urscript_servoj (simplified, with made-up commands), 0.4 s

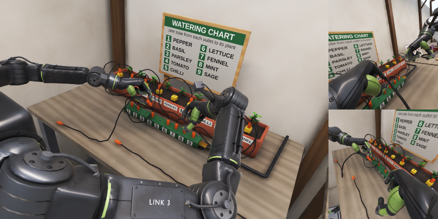R joints 59 40 -38 77 92 -83 0, 541 -190 189, -35 39 -85, 81 59 -6, 26, tips 16 18 107, 16 75 107, 6 44 74, -10 41 66, -21 39 59. L joints 68 38 -77 92 72 -16 30, 583 4 186, 15 -67 -73, -78 37 -50, 0, tips 15 -36 124, 16 -58 125, 6 -45 63, -10 -42 56, -22 -41 51. Torso joints 414. Base. Camera -23 -470 664, 70 45 -56, 58 -81 8
right: servoj([1.0323, 0.7002, -0.6656, 1.3392, 1.6125, -1.4444, -0.0077])
right: rq_move(186)
right: set_thumb([0.016, 0.018, 0.107])
right: set_index([0.016, 0.075, 0.107])
right: set_middle([0.006, 0.044, 0.074])
right: set_ring([-0.010, 0.041, 0.066])
right: set_little([-0.021, 0.039, 0.059])
left: servoj([1.1868, 0.6712, -1.3458, 1.6130, 1.2631, -0.2783, 0.5174])
left: rq_move(254)
left: set_thumb([0.015, -0.036, 0.124])
left: set_index([0.016, -0.058, 0.125])
left: set_middle([0.006, -0.045, 0.063])
left: set_ring([-0.010, -0.042, 0.056])
left: set_little([-0.022, -0.041, 0.051])
set_torso([0.414])
set_base([0.000, 0.000, 0.0000])

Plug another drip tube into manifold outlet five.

right: servoj([1.0325, 0.7078, -0.6653, 1.3417, 1.6102, -1.4483, -0.0063])
right: rq_move(184)
right: set_thumb([0.017, 0.018, 0.107])
right: set_index([0.016, 0.076, 0.107])
right: set_little([-0.021, 0.039, 0.060])
left: servoj([1.2931, 0.5088, -1.3564, 1.3804, 1.2569, -0.5813, 0.6687])
left: rq_move(255)
left: set_thumb([0.017, -0.055, 0.117])
left: set_index([0.019, -0.042, 0.118])
left: set_ring([-0.011, -0.042, 0.056])
left: set_little([-0.021, -0.041, 0.052])
set_base([0.000, 0.000, -0.0004])
